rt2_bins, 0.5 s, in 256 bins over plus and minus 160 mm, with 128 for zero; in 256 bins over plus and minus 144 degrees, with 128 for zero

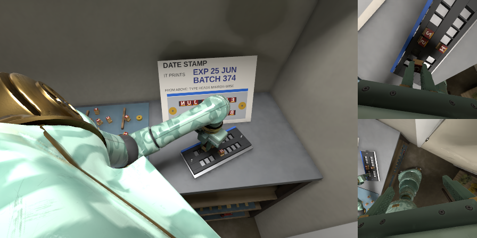R 428 -242 533, 2 0 -100, 0 -100 0, 110. L 401 234 82, -1 1 -100, 3 -100 -1, 15. Base. Head 46 51. Camera 85 55 669, 44 46 -77, 72 -70 0

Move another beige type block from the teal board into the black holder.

0 128 128 128 128 128 128 0 175 88 122 128 128 114 255 128 128 128 128 128
